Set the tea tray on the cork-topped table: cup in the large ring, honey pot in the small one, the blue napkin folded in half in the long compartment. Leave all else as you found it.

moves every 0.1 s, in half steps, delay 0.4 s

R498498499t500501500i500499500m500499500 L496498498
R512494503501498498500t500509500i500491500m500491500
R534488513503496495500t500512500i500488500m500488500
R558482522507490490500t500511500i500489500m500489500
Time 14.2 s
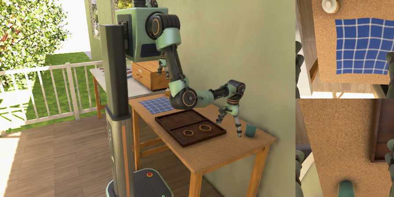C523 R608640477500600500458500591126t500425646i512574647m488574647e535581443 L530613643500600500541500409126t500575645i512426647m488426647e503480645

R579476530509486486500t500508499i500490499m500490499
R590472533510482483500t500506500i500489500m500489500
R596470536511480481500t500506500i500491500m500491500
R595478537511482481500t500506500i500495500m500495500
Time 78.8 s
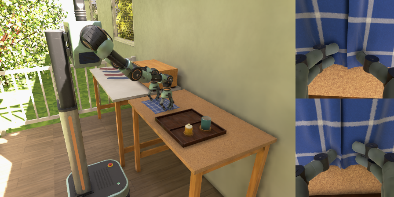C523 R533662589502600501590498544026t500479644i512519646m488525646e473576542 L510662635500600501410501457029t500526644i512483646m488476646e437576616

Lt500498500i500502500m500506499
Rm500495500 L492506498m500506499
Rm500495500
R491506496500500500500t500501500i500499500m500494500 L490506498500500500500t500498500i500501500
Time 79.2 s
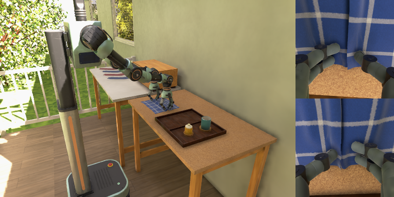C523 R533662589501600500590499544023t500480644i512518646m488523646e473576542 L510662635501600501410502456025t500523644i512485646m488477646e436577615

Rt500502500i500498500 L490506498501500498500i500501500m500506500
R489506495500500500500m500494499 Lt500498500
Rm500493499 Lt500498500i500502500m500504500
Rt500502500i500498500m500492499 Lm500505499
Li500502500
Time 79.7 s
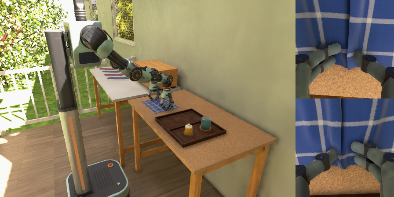C523 R533662589502600501590498544022t500481644i512518646m488522646e473576542 L510662635502600501410502456022t500522644i512486646m488479646e436578615

Rm500494499
Rt500502500i500498500m500494499 Lt500498500i500502500
Lt500498500m500503500
hold
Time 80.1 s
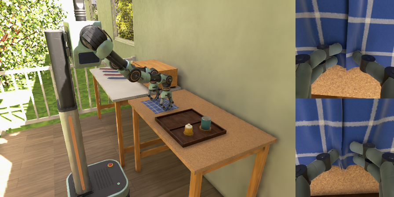C523 R533662589503600501590497544018t500483644i512516646m488520646e471578542 L510662634502600502410503456019t500521644i512488646m488481646e435579615

Rt500502500i500499500m500495499
Lt500497500
Rt500501500 L497504501
Rm500498500 L497496501t500500501i500498500m500499500
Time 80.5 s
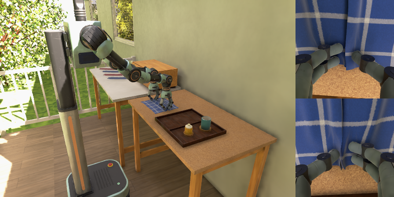C523 R532662589503600501590497544015t500484644i512514646m488517646e472578542 L510662634502600501410502456015t500519644i512489646m488485646e435578615

Rt500499501i500500501 L499490502t500504501i500490501m500493501
Rt500499501i500501501m500501501 L502488501499500502500t500508501i500486501m500489501
Rt500499501 L502490501i500488501
L504494502499500502500
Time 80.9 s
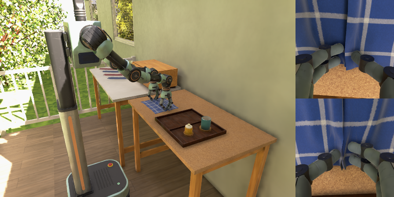C523 R532662589502600501590498544011t500485644i512513645m488513646e472577542 L509662634502600501410502456013t500518644i512490646m488486646e435579615

L504498502
hold
Rt500498501
hold
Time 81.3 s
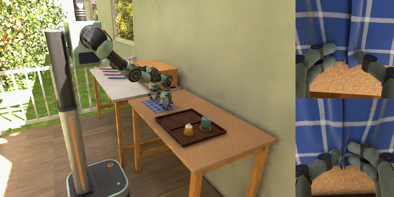C523 R532662589502600501590498544011t500484644i512512646m488513646e472577542 L510660635501600501410501456032t500525645i512477647m488476647e436577615

hold
L498504499
L498510499
L498512499
L498510499
hold
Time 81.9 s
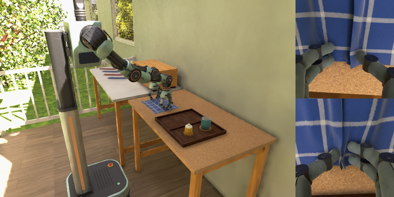C523 R532662589502600501590498544011t500484644i512512646m488513646e472577542 L511660635500600501410501456033t500526645i512476647m488475647e437576616

Li500498500
hold
Lm500498500
Lt500496500i500503500m500503500
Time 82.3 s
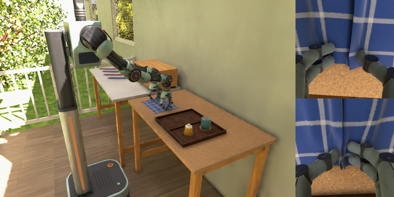C523 R532662589502600501590498544011t500484644i512513646m488513646e472577542 L511662635501600501410501456033t500527645i512476646m488476646e438575617

Li500504500m500504500
Lt500496500
L496508498501500498500t500501500i500504500m500505500
Li500504500
Lm500505500
Lt500496500i500501500m500502500
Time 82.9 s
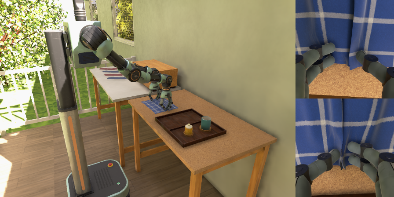C523 R532662589502600501590498544011t500484644i512513646m488513646e472577542 L511662635500600501410501456032t500526646i512478646m488477646e439575617

Lt500493499i500502499m500504499
hold
hold
Lt500494499
hold
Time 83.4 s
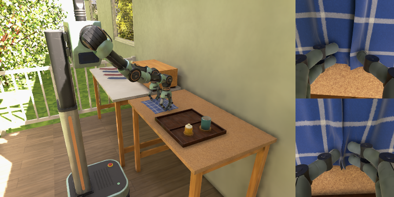C523 R532662589502600501590498544011t500484644i512513646m488513646e472577542 L511662635501600501410502456030t500528645i512482646m488479647e438575617

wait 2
R498496499i500502500m500502500
R496490498t500495502i500506501m500505501 L498506499
R498488499499500502500t500493501i500509501m500508501
R498490499t500493500i500509500m500508500
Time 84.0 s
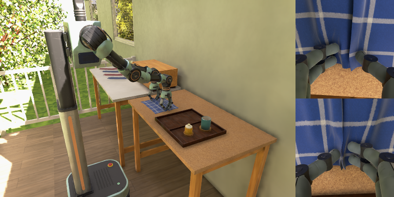C523 R532662589502600501590498544011t500485644i512513646m488513646e472577542 L511662635501600501410501456027t500525645i512483645m488480646e438575617

R500494500499500502500i500506500m500506500 Lt500494499
Li500501500
hold
Lm500502499
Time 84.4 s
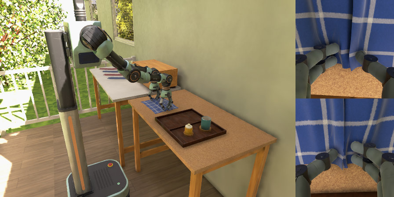C523 R532660589501600500590499544026t500478646i512521647m488520647e471578542 L511662635500600501410501456026t500525645i512483645m488481646e438575617

hold
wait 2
R500506500 L500504500t500494499i500501500m500502500
R502512501
R503512499 Lt500493499
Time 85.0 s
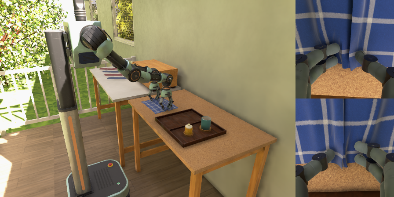C523 R532660589501600500590499544031t500475645i512523647m488523647e472577542 L510662635500600501410501456024t500524645i512484645m488482645e438575617

R501508498 Li500501500
Lm500501500
Lt500494499i500502500m500502500
R499506497499500502500m500502500
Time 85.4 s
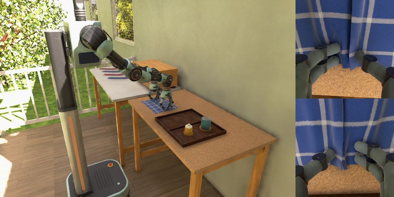C523 R532662589501600500590499544031t500475645i512523646m488522646e473576542 L510662635500600501410500456022t500524645i512485645m488484645e438575617

Ri500502500
Rm500502501 Lt500494499i500502500m500501500
Ri500502501m500503501
Ri500502501 L500500500500500500500m500501500
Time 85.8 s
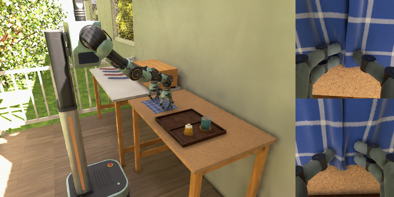C523 R532662589500600500590500544030t500475645i512522646m488522646e474575543 L510662635500600501410501456019t500522645i512486645m488486645e438575617

Rt500501501 Lt500493499
Ri500503501 Lt500495499i500502500m500502500
Rt500502500 Lt500496499m500502500
Rm500503501 Lt500496499i500503500m500502500
Rt500507500i500497501m500497501 Lt500497499i500502499
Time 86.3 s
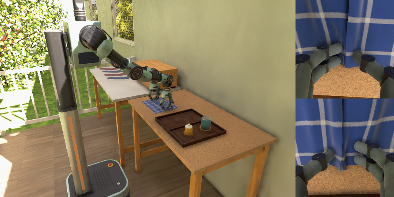C523 R532662589500600500590500544031t500475645i512522646m488522646e475575543 L510662635500600501410500456015t500519645i512488645m488486645e438575617

Rt500506500i500496501m500496501 Lt500501500i500498500m500498500
Rt500501499i500495500m500495500 Lt500505501i500492501m500493501
Rt500505498i500497499m500497499 Lt500507502i500490502m500491502
Rt500508497i500495498m500495498 Lt500507502i500491502m500491502
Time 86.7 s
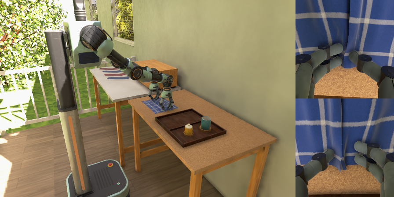C523 R533662589500600500590500544031t500475646i512523646m488523646e475575543 L510662635500600501410500456009t500515644i512489645m488488645e438575617

Lt500507501i500492501m500492501
Rt500505499 Lt500506501i500493501m500493501
Lt500505501i500493501m500494501
Lt500504501m500495501
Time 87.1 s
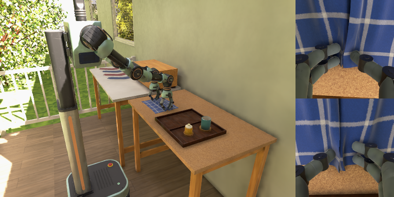C523 R533662589500600500590500544025t500478645i512519646m488520646e475575543 L511662635500600501410501456017t500518645i512484646m488484646e438575617

hold
Rt500501500i500497500m500498500 Lt500501500i500499500m500499500
Lt500496499i500504499m500503499
Rm500498500 Lt500494499i500505499m500504499
Rt500501500i500496500 Lt500495499i500504499
